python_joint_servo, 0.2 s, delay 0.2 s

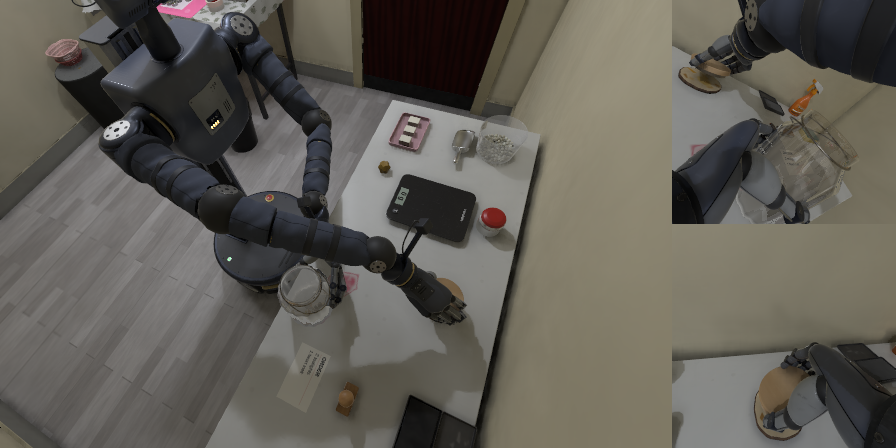R joints 95 15 -129 37 100 -25 71, 845 -198 68, 32 39 -86, 86 -50 9, 76, tips 15 1 125, 21 87 127, 4 99 126, -12 96 122, -28 92 108. L joints 54 -9 -70 67 13 -19 117, 560 -324 85, -7 -97 -21, -100 7 0, 96, tips 15 16 121, 21 -109 123, 4 -107 124, -12 -105 122, -28 -101 104. Torso joints 640. Camera 767 -479 800, -28 41 -87, 90 42 -9
right.servo_j([1.666, 0.257, -2.258, 0.637, 1.747, -0.443, 1.248])
right.gripper.move(0.076)
right.move_thumb(0.015, 0.001, 0.125)
right.move_index(0.021, 0.087, 0.127)
right.move_middle(0.004, 0.099, 0.126)
right.move_ring(-0.012, 0.096, 0.122)
right.move_little(-0.028, 0.092, 0.108)
left.servo_j([0.940, -0.152, -1.228, 1.168, 0.234, -0.324, 2.041])
left.gripper.move(0.096)
left.move_thumb(0.015, 0.016, 0.121)
left.move_index(0.021, -0.109, 0.123)
left.move_middle(0.004, -0.107, 0.124)
left.move_ring(-0.012, -0.105, 0.122)
left.move_little(-0.028, -0.101, 0.104)
torso.move(0.640)

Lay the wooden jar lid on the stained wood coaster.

right.servo_j([1.615, 0.259, -2.188, 0.614, 1.667, -0.443, 1.258])
right.gripper.move(0.062)
right.move_thumb(0.015, 0.024, 0.125)
right.move_index(0.020, 0.083, 0.126)
right.move_middle(0.005, 0.087, 0.125)
right.move_ring(-0.011, 0.090, 0.122)
right.move_little(-0.027, 0.093, 0.108)
left.servo_j([0.937, -0.153, -1.229, 1.164, 0.232, -0.319, 2.040])
left.gripper.move(0.095)
left.move_thumb(0.014, 0.004, 0.122)
left.move_index(0.020, -0.096, 0.127)
left.move_middle(0.004, -0.103, 0.125)
left.move_ring(-0.012, -0.104, 0.122)
left.move_little(-0.028, -0.102, 0.104)
torso.move(0.642)
